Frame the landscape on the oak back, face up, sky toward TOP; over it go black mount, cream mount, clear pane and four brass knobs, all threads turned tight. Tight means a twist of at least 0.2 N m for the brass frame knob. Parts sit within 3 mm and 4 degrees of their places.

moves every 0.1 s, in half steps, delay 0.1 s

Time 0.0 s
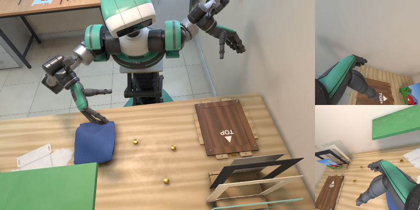C555 R444645353578562511492528404096t515488623i521606624m504606625r487607622l472604602e365671410 L572643414527563427412486455096t515512623i521394624m504394625r487393622l472396602e573637508

hold
Lt507496501i500497499m500499500
Lt537474501i501491496m500491499r500496499
Lt558443487i503475486m500478495r499487495l497496497
Lt551417467i505469479m500461482r497472485l494491493
Lt512411453i505470475m500464479r496469480l490484486
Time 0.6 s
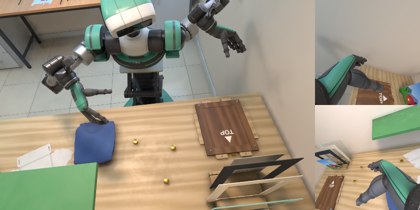C555 R444645353578562511492528404096t515488623i521606624m504606625r487607622l472604602e365671410 L572643414527563427412486455096t537500625i522390622m504389625r487391621l472396602e573637508

Lt487436463m501480487r496478484l491484485
Lt480467480i501494493m501491492r497488489l493487486
Lt486487492i500497496m500496496r499495495l497494493
Lt492495498l498496495
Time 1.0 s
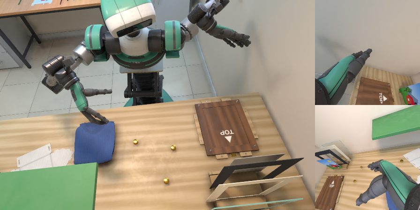C555 R444645353578562511492528404096t515488623i521606624m504606625r487607622l472604602e365671410 L572643414527563427412486455035t567404579i526359600m504350606r483359601l463382591e573637508

Rt507504501i500503499m500501500 Lm500498498l499498497
Rt537527501i501509496m500509499r500504499
Rt558557487i503525486m500522495r499513495l497504497 Lt499499499l499498497
Rt552582467i505531479m500539482r497528485l494509493
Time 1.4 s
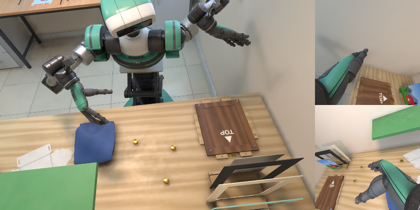C555 R444645353578562511492528404096t526494625i521608623m504609625r487607621l472604602e365671410 L572643414527563427412486455029t556397575i526359601m504346602r482355598l461379588e573637508

Rt512589453i505530475m500536479r495531480l490516486
Rt487564463l491516485
Ri501506493m501510491r498511489l493513486
Rt486511495i500503496r499505495l497506493
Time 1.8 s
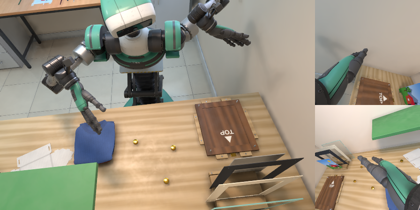C555 R444645353578562511492528404039t572591581i526640601m504650605r483640603l464616593e365671410 L572643414527563427412486455028t556396574i526359601m504346602r482355598l460379588e573637508

Rt492505498r500503497l498504495
Rl499502497 B503500505
Rt497502499 B509500518
Rt499501499l499502497 B519501535
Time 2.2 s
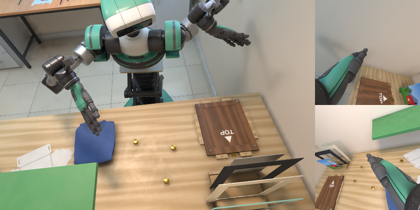C555 R444645353578562512492528404029t557603575i526641601m505654602r482645598l461621587e365671410 L572642414527563427412486455028t556396574i526359601m504346602r482355598l460379588e573637508

B527502550
B533502561
R503502495 L503502495 B535502567
B535503567
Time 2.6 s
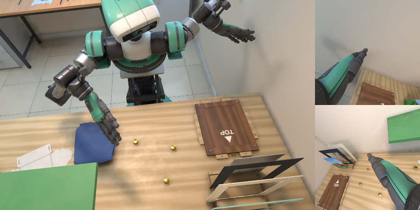C555 R460645344576562520503528404028t556604574i526641601m505654602r482645598l460621588e378671388 L580642418535563431417486446028t556396574i526359601m504346602r482355598l460379588e570637512

B532503560
B526502549
B518501535
B509500517
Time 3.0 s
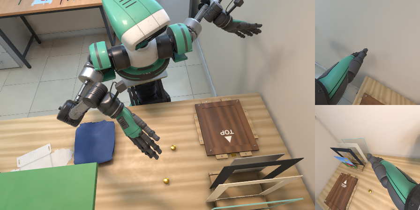C555 R492645330570562535522528406028t556604574i526641601m505654602r482645598l460621588e399671361 L595643428548563439430486430028t556396574i526359601m504346602r482355598l460379588e566637518

hold
hold
hold
hold
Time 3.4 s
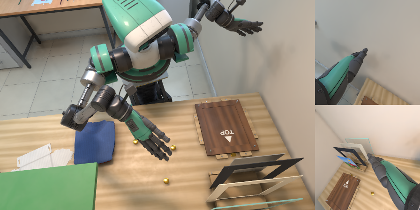C555 R496645330569562537525528407028t556604574i526641601m505654602r482645598l460621588e403671357 L596642430550563440432486428028t556396574i526359601m504346602r482355598l460379588e565637519

hold
hold
hold
hold
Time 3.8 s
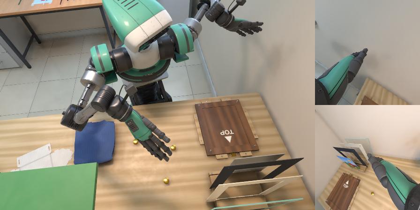C555 R496645329569562537524528407028t556604574i526641601m505654602r482645598l460621588e403671357 L596643430550563441432486428028t556396574i526359601m504346602r482355598l460379588e565637519

L497504495499502502500
L488516478497508511500e509498494
L472530453492518527500e517496486
L452544429486528543500e525498477
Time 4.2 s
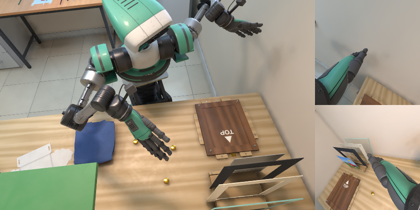C555 R496645329569562537524528407028t556604574i526641601m505654602r482645598l460621588e403671357 L595644428546564439431483430028t556396574i526359601m504346602r482355598l460379588e566637518

L427552411481534558500e536500469
L402552404478534571500e540500463
L383542407479532581500e544502460
L373524418478530586500e543510458
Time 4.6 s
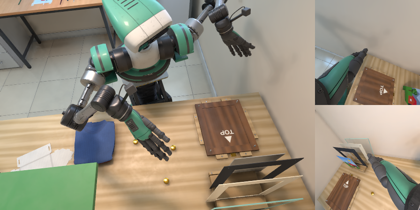C555 R496645329569562537524528407028t556604574i526641601m505654602r482645598l460621588e403671357 L579655411505567426431448449028t556396574i526359601m504346602r483355598l460379588e573636512

L374502432478524588500e542516461
L388486447483516582500e537518464
L410474462489510571500e528514471
L436476474492508553500e521516478
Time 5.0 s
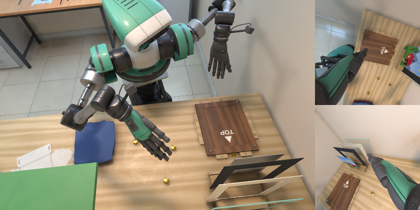C555 R496645329569562537524528407028t556604574i526641601m505654602r482645598l460621588e403671357 L551656397458545421469411467028t556396574i526359601m505346602r483355598l460379588e581638503

L465480484495504532500e513510486
L486492495e505504495
hold
hold
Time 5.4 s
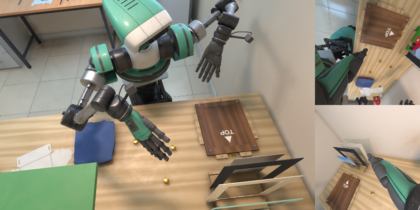C555 R496645329569562537524528407028t556604574i526641601m505654602r482645598l460621588e403671357 L542652393446530422492405469028t556396574i526359601m505346602r483355598l460379588e584640500

L500498500
hold
L496498499501502504500
L487496499501502512500e500500500
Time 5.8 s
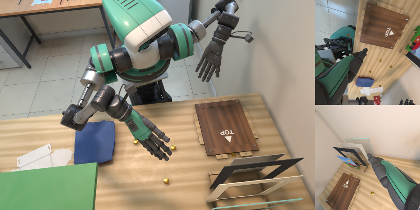C555 R496645329569562537525528407028t556604574i526641601m505654602r482645598l460621588e403671357 L542652393446530422492405470028t556396574i526359601m505346602r483355598l460379588e584640500

L477490499501504522500e498496500
L467484498504504532500e499494496
L458474496506504542500e502492493
L453464493507504552500e502492491
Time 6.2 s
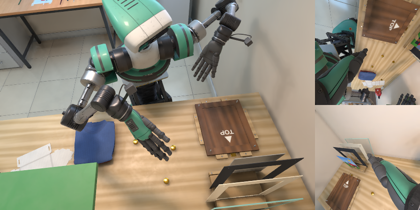C555 R496645329569562537524528407028t556604574i526641601m505654602r482645598l460621588e403671357 L537649393440523423505406468028t556396574i526359601m505346602r483355598l460379588e584639499

L456450490507504560500e502492491
L463440484506500566500e503492489
L474428478507496570500e503490489
L487424472507492572500e503490487
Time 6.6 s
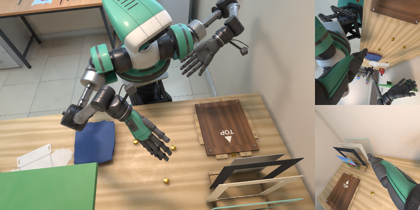C555 R496645329569562537524528407028t556604574i526641601m505654602r482645598l460621588e403671357 L527639391434501425542418461028t556396574i526359601m505346602r483355598l460379588e584637497

L504424466509490572500e503492487
L518428463511488569500e505494486
L529434460512486565500e505496486
L536444460510484559500e503496489
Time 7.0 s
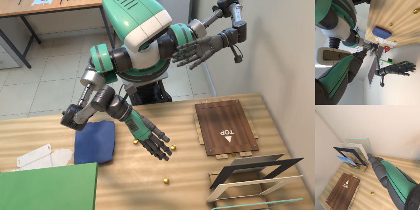C555 R496645329569562537524528407028t556604574i526641601m505654602r482645598l460621588e403671357 L527622384445477419579454460028t556396574i526359601m505346602r483355598l460379588e585634495

L540458463510486549500e503496489
L538468470510488539500e502496491
L529478476507490529500e503498495
L519488485505492519500e501500498
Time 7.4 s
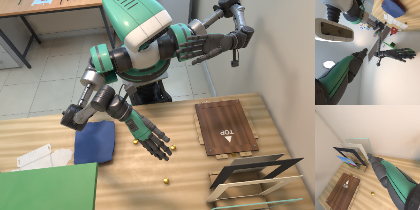C555 R496645329569562537524528407028t556604574i526641601m505654602r482645598l460621588e403671357 L536612376464468412593489466028t556396574i526359601m505346602r483355598l460379588e585633492

L509494494
hold
L500498500498500500500
hold
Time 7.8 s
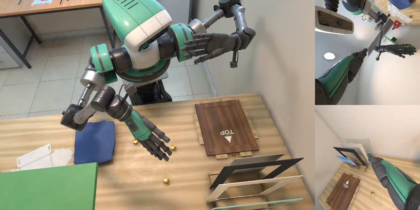C555 R496645329569562537525528407028t556604574i526641601m505654602r482645598l460621588e403671357 L538611374470468410595498469028t556396574i526359601m505346602r483355598l460379588e585633492

hold
L502500500503500503500
L514498490510498516500
L536494477519496536500e506504492
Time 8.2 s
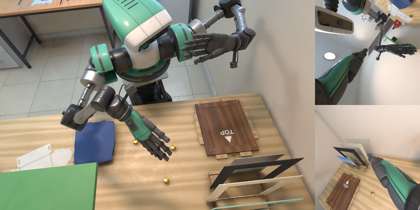C555 R496645329569562537524528407028t556604574i526641601m505654602r482645598l460621588e403671357 L538611374470468410595499469028t556396574i526359601m505346602r483355598l460379588e585633492

L561496462530494556500e509506485
L582504449541492574500e512510483
L601518442547492591500e516516480
L611534440549492601500e518520479
